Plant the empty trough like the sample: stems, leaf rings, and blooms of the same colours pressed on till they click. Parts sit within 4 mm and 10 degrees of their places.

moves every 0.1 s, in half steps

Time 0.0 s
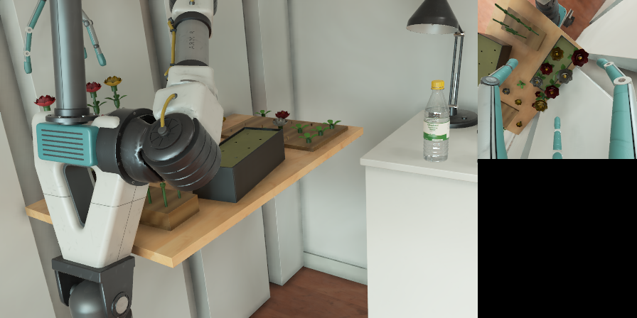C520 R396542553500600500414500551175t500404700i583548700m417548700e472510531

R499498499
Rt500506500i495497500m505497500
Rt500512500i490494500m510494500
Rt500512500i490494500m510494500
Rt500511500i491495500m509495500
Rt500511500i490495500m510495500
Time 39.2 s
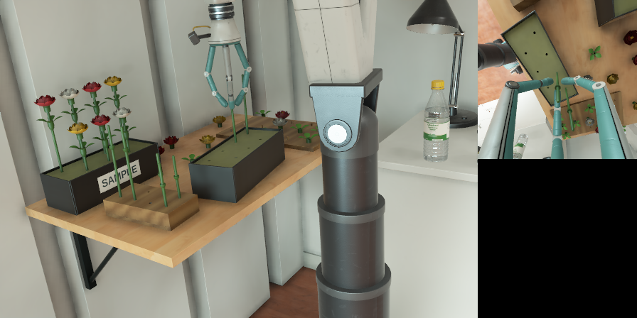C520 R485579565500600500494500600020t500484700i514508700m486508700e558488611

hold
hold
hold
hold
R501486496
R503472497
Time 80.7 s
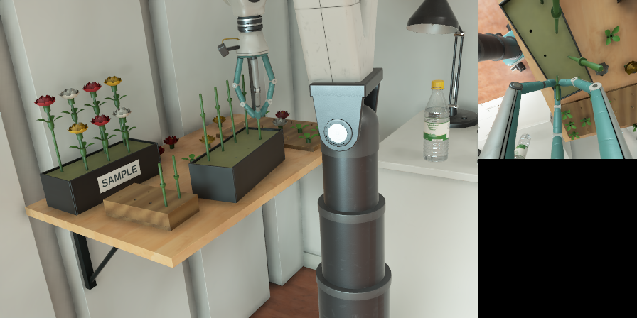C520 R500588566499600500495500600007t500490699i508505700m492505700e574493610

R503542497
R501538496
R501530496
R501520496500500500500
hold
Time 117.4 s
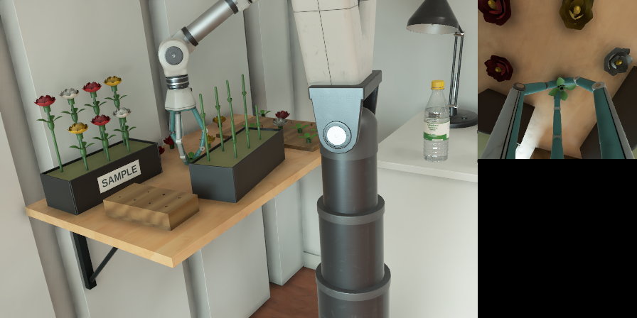C520 R450621589500600500576500435010t500496699i513508700m488507699e524501606

Rt500501499i495497498m506497498
Rt500501499i494497498m507497499
R501496496
hold
R504496496
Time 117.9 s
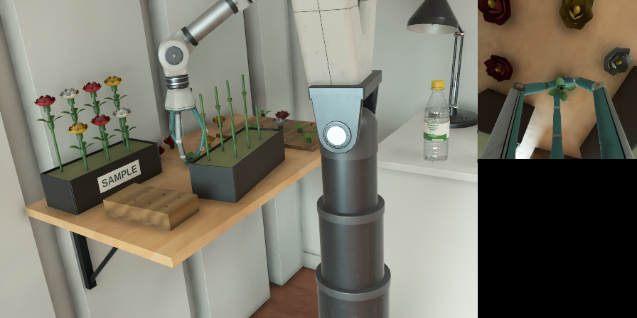C520 R450621589500600500576500435007t500496699i512506699m490505700e524501606

R504498496m505498498
R504498496
hold
hold
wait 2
R501486496
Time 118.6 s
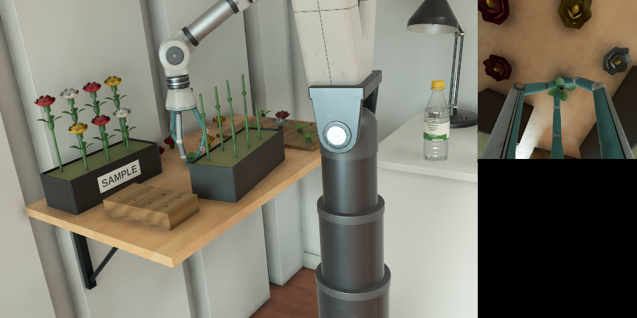C520 R451621588500600500576500435007t500496699i512506699m490505699e524501606

R501470496
R501446496i495498499
R503422497
R504396493500498497500
R508374486500494497500
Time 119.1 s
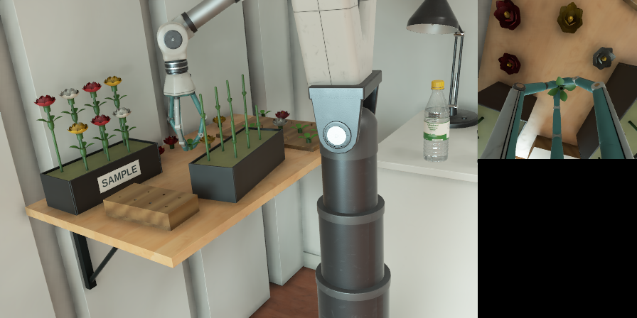C520 R451609588500600500577500436007t500496699i512506699m490505699e528497607

R516362471498492496500e531436508
R527358460498490496500
R538364445497490494500
R545368435497490494500
R551376427497490494500
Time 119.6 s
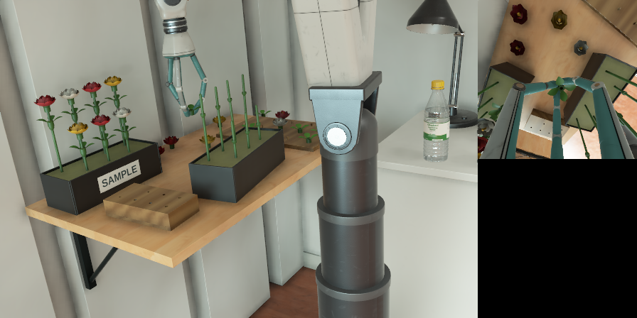C520 R457583579502600498580497441007t500496699i512506699m490505699e534485609

R555382420497490494500
R559390413498490493500
R563396405498490493500e523460500
R569406400497490494500e517464497
R573416395497490494500e514466497
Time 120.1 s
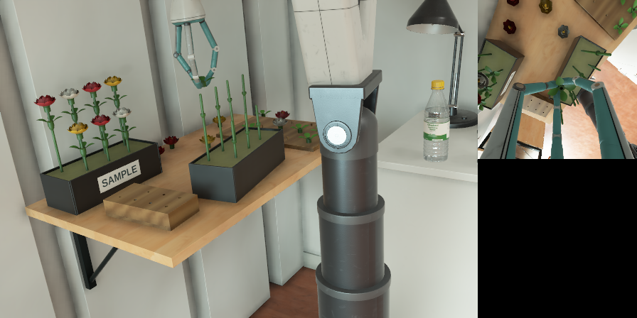C520 R468562562505600497584494446007t500496699i512506699m490505699e539477609

R577434388497490494500e508472497
R580452385496490493500e501474496
R577486388496490493500
R570520398496490493500
R555560420497492494500
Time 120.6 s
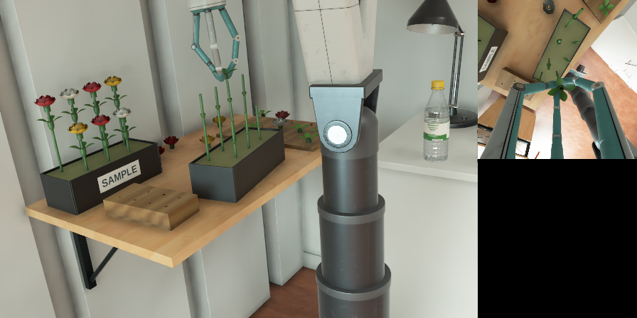C520 R483558542509600496587490452007t500496699i512506699m490505699e537472607

R538584443496492496500
R523582467497494497500
R512564481
R507538490
R504518493500498500500
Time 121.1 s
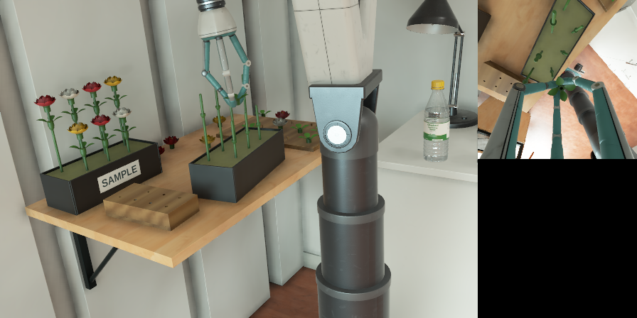C520 R487571536511599495589488455007t500496699i512506699m490505699e532478607

hold
hold
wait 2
R499502499
R494506500
R487514502
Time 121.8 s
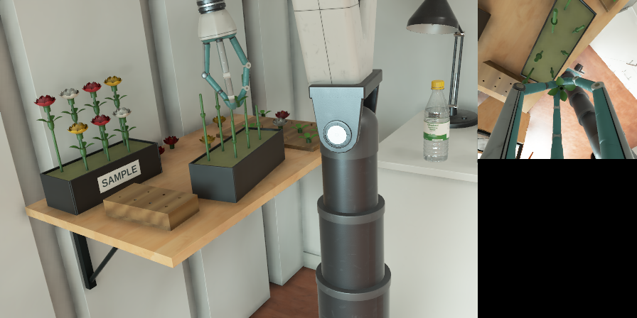C520 R487572536511599495589488456007t500496699i512506699m490505699e531478607

R483522503
R480526503
R483526503
R489524500503500500500e490506499
R493520499e494504500
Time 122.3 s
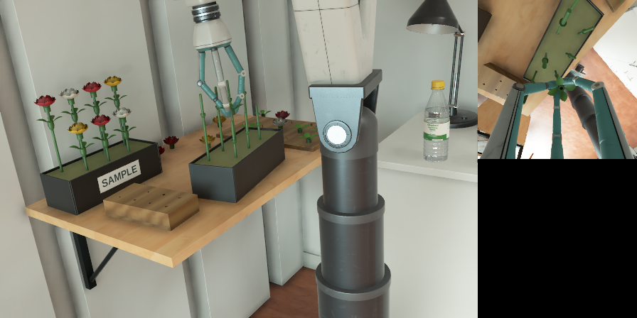C520 R483577537511599495589488456007t500496699i512506699m490505699e528480607

R497518497e499504501
R500516497e501506501
R500514497
R500510497
R500508497
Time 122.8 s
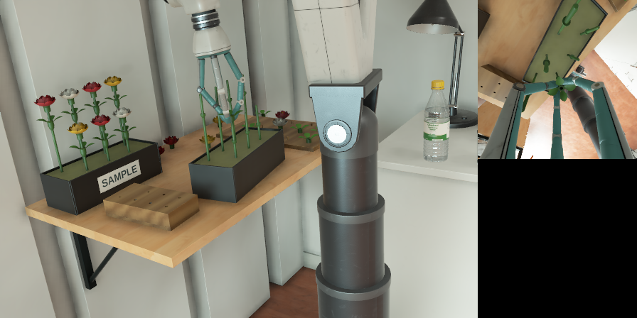C520 R483580538511599496589488456007t500496699i512506699m490505699e526481606

hold
hold
hold
hold
R501504496
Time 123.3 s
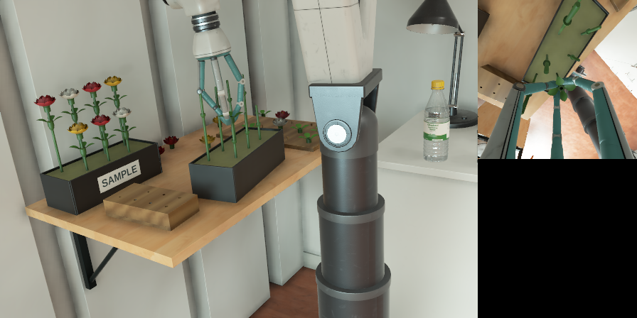C520 R483581538511599496589488456007t500496699i512506699m490505699e526481606

R501510496
R503522497500502500500
R503532497
R503540497
R503542497
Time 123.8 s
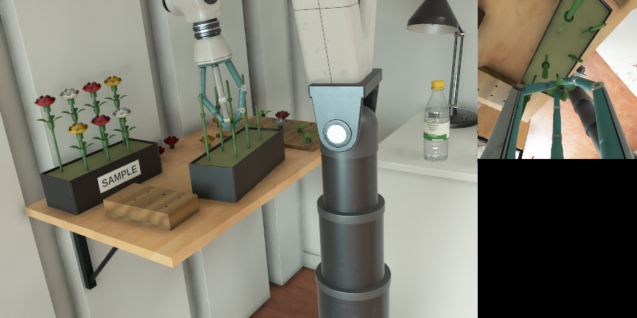C520 R483585538511599496588488455007t500496699i512506699m490505699e525484606

R503536497
R500528497t500501500i496499499m504499499
Rt500501500i499500500m501500500
Rt500499500i501500500m499500500
Ri501501500m499501500
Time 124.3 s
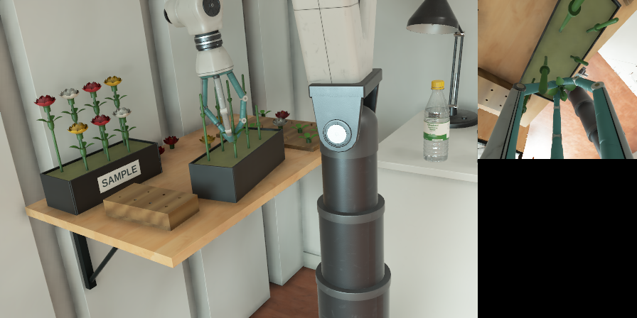C520 R483591538511599496588488455008t500496699i513506700m489505700e524487606

Rt500497500i502501500m498501500
Rt500497500i502502500
Rt500492500i505503500m495503500
Rt500486501i509506500m491506500
Rt500482501i512508500m488508500
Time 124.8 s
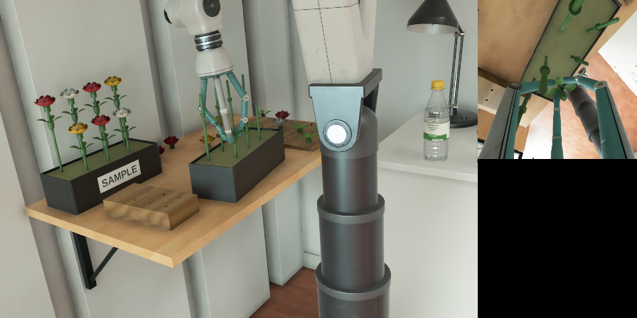C520 R483591537511599496588488455023t500486699i519510700m483508700e524487606

Rt500485500m490507500
Ri504503500m495503500
Ri499500500m499501500
Ri498499500
R501498499500500503500
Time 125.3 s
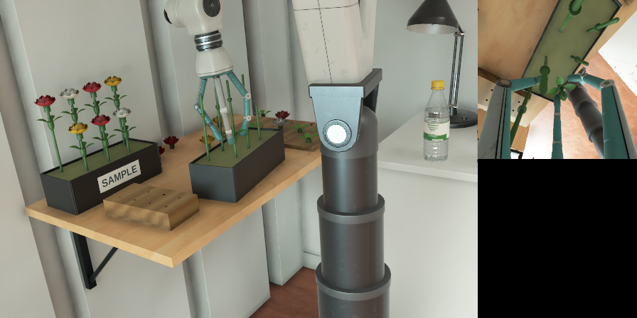C520 R483591537511599496588488455047t500471699i526515700m474515700e524487606

R501496499502500507500
R500494500505500513500
R499492499506500517500
R499492499506500517500
R499492499505500513500
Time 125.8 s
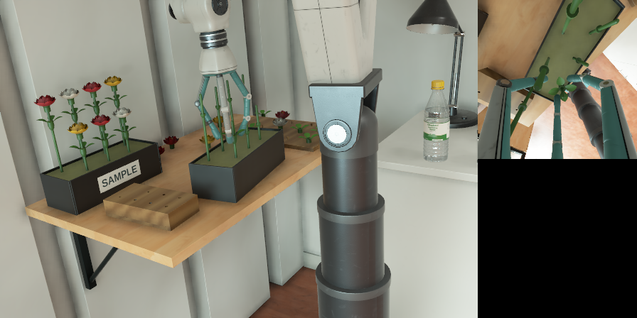C520 R482590538504600498589496455046t500471699i525515700m474515700e527486607

R500494497503500508500
R500494497
R500492497
hold
R501492499
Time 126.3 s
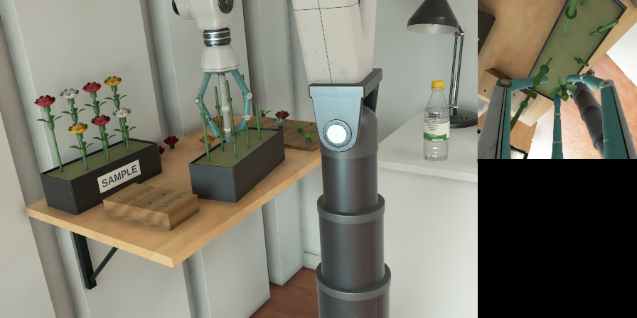C520 R482589538500600499589500455046t500471699i525515700m474515700e528485607

Re506490500
hold
hold
hold
R501500496
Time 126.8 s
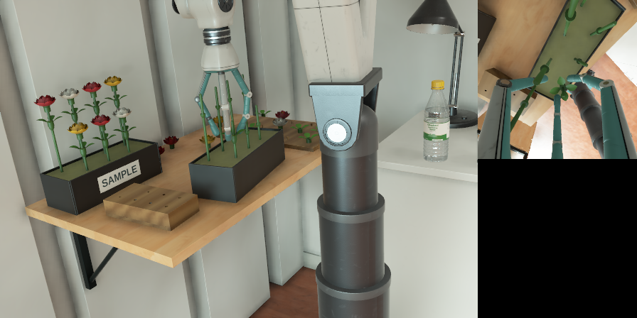C520 R482589538500600499589500455046t500471699i525515700m474515700e527484607

hold
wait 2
R500486497
R501470496
R500446497
R503422497
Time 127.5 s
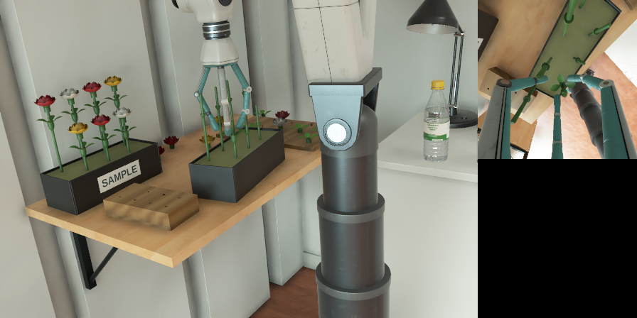C520 R482585538500600499589500455046t500471699i525515700m474515700e528482607

R501394499500504500500
R501372501500508500500
R503360517500514500500e568446504
R505360538501520499500
R510380571501524499500
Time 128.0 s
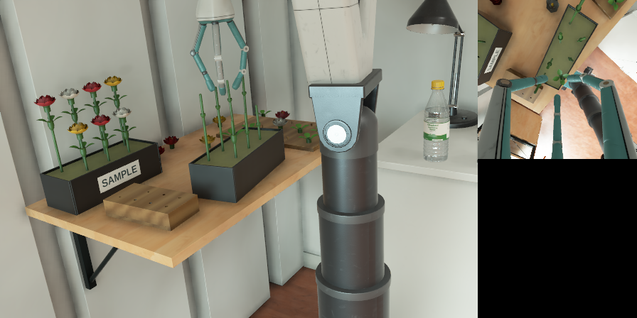C520 R482560542500600500585500448046t500471699i525515700m474515700e537473608

R513408602500526500500
R515444626500526500500
R517476641500526500500
R519504645501526499500
R519524645501526499500e605548501
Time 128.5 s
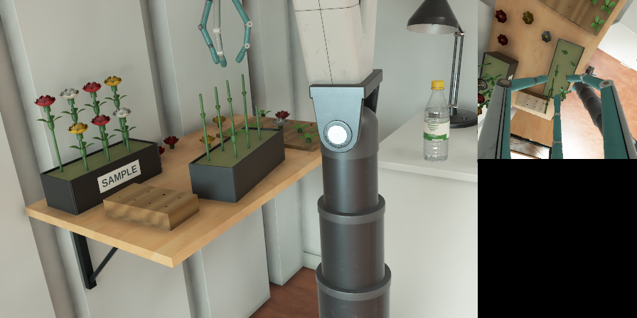C520 R484552564499600499576500435046t500471699i525515700m474515700e561477610

R517538644501528499500e589546497
R517548641503528500500e581540494
R517558638503528500500
R517564635503526500500
R517570633503526500500
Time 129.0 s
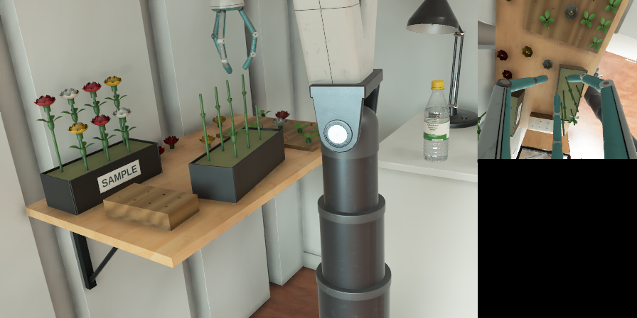C520 R488563595500600499562499421046t500471699i525515700m474515700e575485609

R515574631503526500500
R515580626503528500500
R515584623503528500500
R515590620503528500500
R515594617503526500500
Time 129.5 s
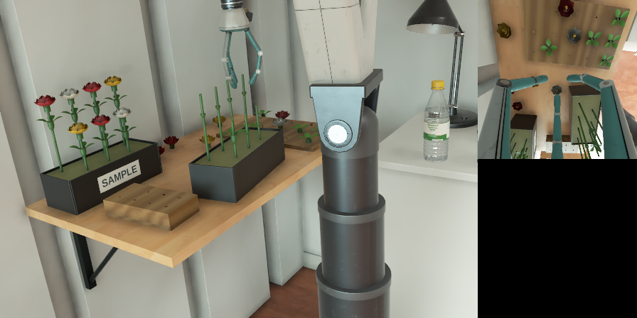C520 R491579620500600499546499411046t500471699i525515700m474515700e578490609

R515600611503526500500
R512604603501526501500e468512505
R510608590501526501500e459516508
R510606573501524501500e459522505
R508588549504520501500e466524504
